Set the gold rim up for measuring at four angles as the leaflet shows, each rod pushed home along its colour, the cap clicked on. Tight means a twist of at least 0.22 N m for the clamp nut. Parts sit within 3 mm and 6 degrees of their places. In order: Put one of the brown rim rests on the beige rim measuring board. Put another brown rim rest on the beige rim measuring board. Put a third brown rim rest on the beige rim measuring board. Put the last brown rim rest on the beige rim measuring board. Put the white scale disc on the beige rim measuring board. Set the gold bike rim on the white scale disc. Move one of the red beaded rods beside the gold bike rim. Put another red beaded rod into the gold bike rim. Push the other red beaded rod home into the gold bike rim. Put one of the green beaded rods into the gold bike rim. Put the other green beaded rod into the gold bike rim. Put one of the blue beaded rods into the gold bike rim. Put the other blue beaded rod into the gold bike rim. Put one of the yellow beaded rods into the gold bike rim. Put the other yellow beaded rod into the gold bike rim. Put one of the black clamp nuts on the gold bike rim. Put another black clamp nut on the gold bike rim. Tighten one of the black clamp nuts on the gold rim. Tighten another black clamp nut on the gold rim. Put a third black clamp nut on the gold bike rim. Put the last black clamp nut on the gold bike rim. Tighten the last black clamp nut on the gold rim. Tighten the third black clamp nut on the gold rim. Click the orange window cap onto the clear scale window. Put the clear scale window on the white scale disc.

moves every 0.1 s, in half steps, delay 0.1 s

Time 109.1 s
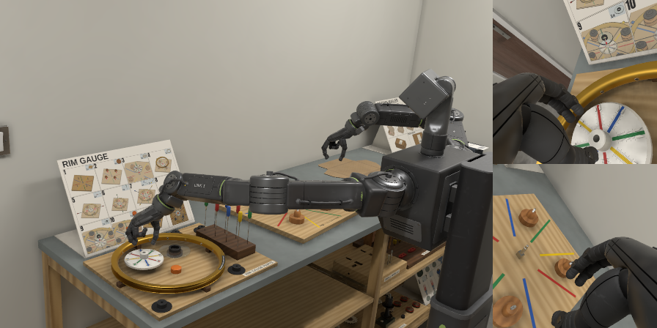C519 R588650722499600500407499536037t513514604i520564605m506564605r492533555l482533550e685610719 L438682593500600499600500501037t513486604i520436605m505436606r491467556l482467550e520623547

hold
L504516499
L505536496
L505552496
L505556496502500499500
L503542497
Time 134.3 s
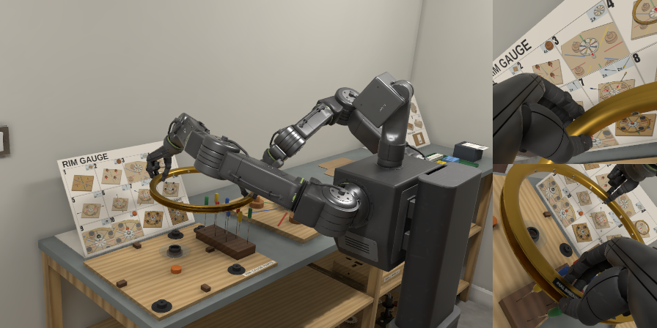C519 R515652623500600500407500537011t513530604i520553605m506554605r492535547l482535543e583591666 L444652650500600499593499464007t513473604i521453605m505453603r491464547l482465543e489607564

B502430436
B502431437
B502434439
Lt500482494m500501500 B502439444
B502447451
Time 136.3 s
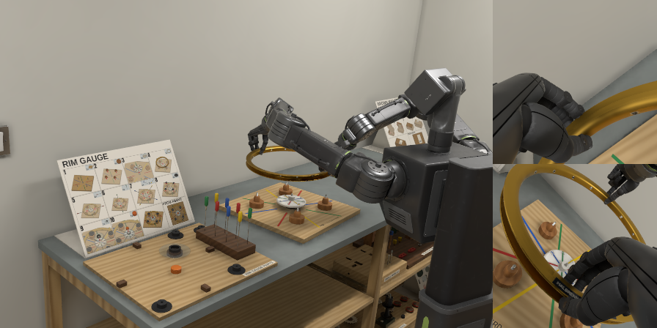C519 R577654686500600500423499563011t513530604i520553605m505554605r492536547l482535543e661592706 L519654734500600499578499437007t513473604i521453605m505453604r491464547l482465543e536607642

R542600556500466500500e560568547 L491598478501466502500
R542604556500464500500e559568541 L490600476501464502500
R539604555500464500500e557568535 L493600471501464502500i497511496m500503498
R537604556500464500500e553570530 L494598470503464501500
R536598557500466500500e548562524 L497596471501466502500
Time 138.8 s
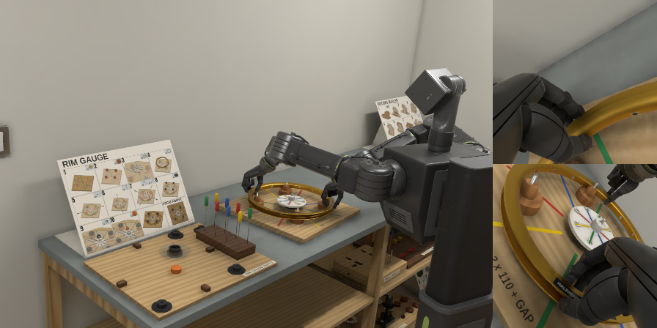C519 R588691704498600497405499530011t512530604i520553605m505554605r492536547l482535543e678617718 L516691727499600496596500471007t512473604i521453605m505453603r491464547l482465543e538624648

hold
R501498497 L501498497
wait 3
Li497511496m501501500
R501500497500500500500t501507498i499495499m500497499 L499498498500500500500t500490497i498506498m500501500
Rt500501500i500499500m500499500 Lt500501500i500501500m499500500
Rt500499500i500501500m500501500 Li500499500m499499500
Rt500499500i500502500m500502500 L501500497t500501500i500498500m500498500
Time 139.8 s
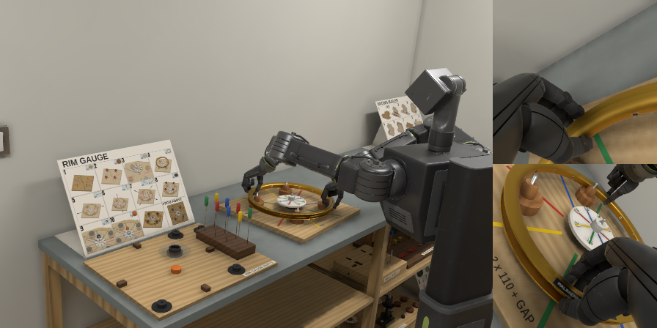C519 R588691704498600497405499530013t512529604i520554605m505554605r492536547l482535543e678617718 L516691727499600496596500471010t512475605i521452606m504453604r491464547l482465543e538624648

Rt500498500i500502500m500502500 Lt500501500i500498500m500497500
Rt500498500i500503500m500503500 Lt500502500i500497500m500497500
R500498500t500490500i500508500m500508500r500500501l500500501 Lt500508500i500489500m500491501r500500502l500501503
Rt501489500r500498505l501498503 Lt500511500i499486500m501487502r500501503
Rt501491500l500498504 Lt500507500m501489501r500502506l500501505
Rt500495500i500502500r500499503l500499502
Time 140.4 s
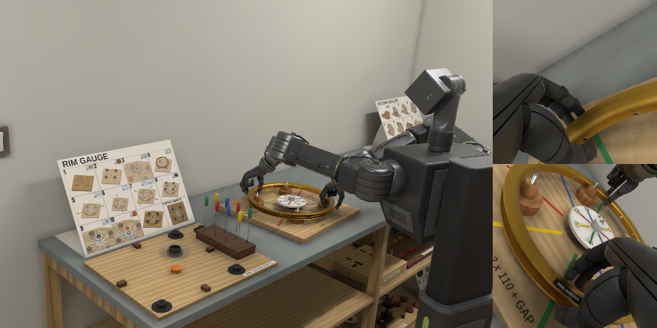C519 R588691705498600497405499530032t512518604i520563605m505563605r492534550l482534545e678617718 L516691727499600496596500471031t512484605i521439606m505440605r492465549l482466545e538624648

Rr500500502l500500501 Lm500497500r500500503l500500501
Rl500500501 Lr500500502l500500501
Rt500499500r500500502 Lr500500502l500500501
Rr500500502l500500501
R501484497l501500501 L501480497r500500501l501500501
R499454498r500500502l501500501 L499450498499502503500
R489430504507494501500r500500501l500500501 L495422498496510506500
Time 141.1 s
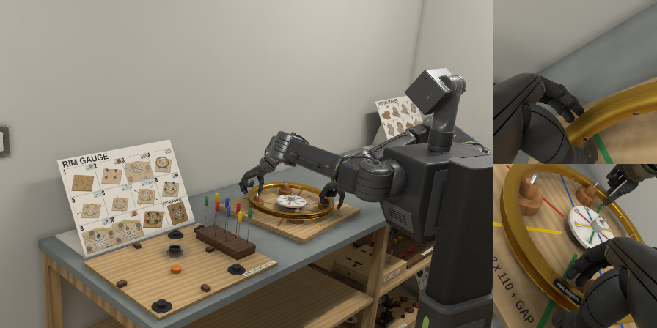C519 R588691705498600497405499530036t512515604i520564605m505564605r492534554l482533548e678617718 L516691727499600496596500471037t512485605i520436606m505436605r492466555l482467549e538623648

R470416516516484502500l500500501 L492408497493520514500l500500501
R452416526522474502500l500500501e469438482 L487408494488530520500
R438418533527468502500 L483412494488536524500l500501501
R432420536531466503500 L481416495486538525500e494452481
R433420537531466503500 L481416495486538525500e496452478
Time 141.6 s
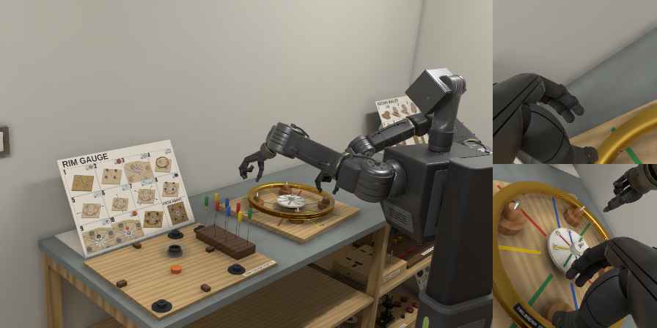C519 R582676708497600506402496519036t512515604i520564605m505564605r492534555l482533549e675607716 L513675726489599492591507458037t512485605i520436606m505436605r492466555l482467550e536615645

R435420537532466504500 L483416494486538525500e496454480
R436420539532468504500 L483416494486538525500e495458476
R445434530527472504500 L483416494486538525500e494460474
R465456520 L483416494487540527500
L484430493487532522500
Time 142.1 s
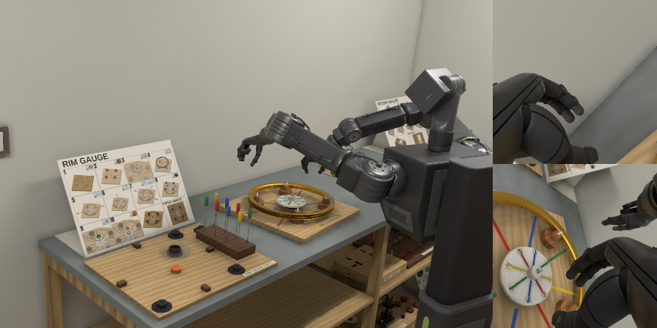C519 R568661717492596526400493496036t512515604i520564605m505564605r492534555l482533550e667600712 L509659726470595489575516435037t512485605i520436606m505436605r492466555l482467550e534606640

R496492501 L491454495493522514500
L499476496497510508500
hold
hold
hold
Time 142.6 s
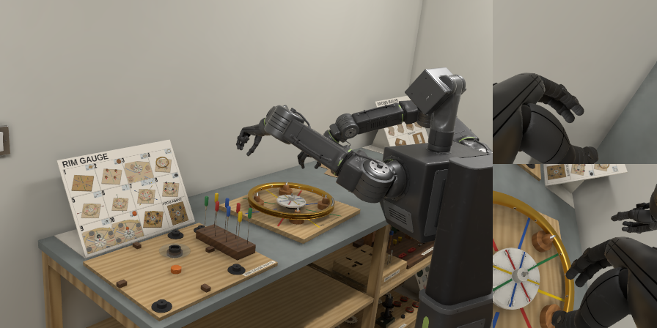C519 R566658718490595529401493492036t512515604i520564605m505564605r492534555l482533550e666599711 L506650725459591490562519424037t512485605i520436606m505436605r492466555l482467550e533602636

hold
Rt500497501i499504501m500497499
Rt500490501i497512501m499484489
Rt500482500i495520500m499477476
Rt500479499i495520498m500478465
Rt500484498i495512497m501489471
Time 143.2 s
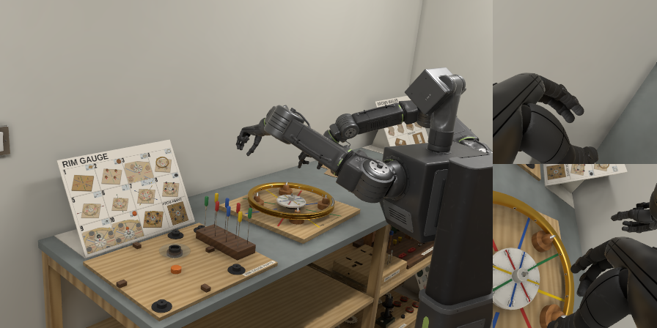C519 R566659718490595529401492492048t512501605i516581606m504543587r492534555l482533550e666599711 L506650725459591490562519424037t512485605i520436606m505436605r492466555l482467550e533602636

Ri498505498m501497483
Ri499502499
Rm500500497
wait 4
Lt500501500i499498500m500501500
Lt500506501i498492501m499507497
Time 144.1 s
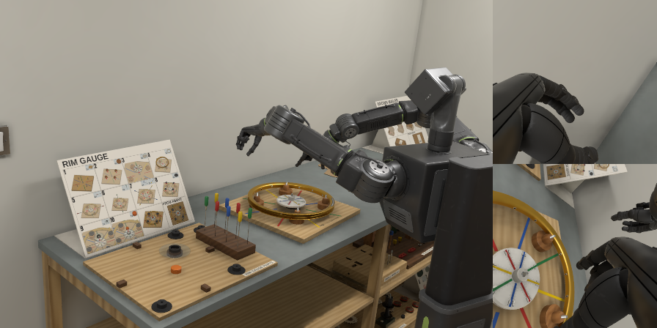C519 R566659718490595529401492492059t512489603i513586605m505537562r492534555l482533550e666599711 L506650725459591489562519424037t512485605i520436606m505436605r492466555l482467550e533602636

Lt500515501i496484501m499521483
Lt500521499i495479498m500526466
Lt501518498i495484497m501516467
Lm501505477
hold
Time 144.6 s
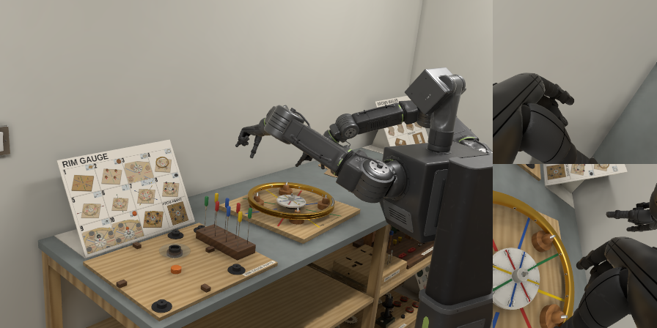C519 R566659718490595529401492492059t512489603i513586605m505537562r492534555l482533550e666599711 L506650725459591490562519424058t513508604i514412604m505462570r492466555l482467550e533602636

Lm500501495
Lt500501500
hold
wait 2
B500499505
B500496514
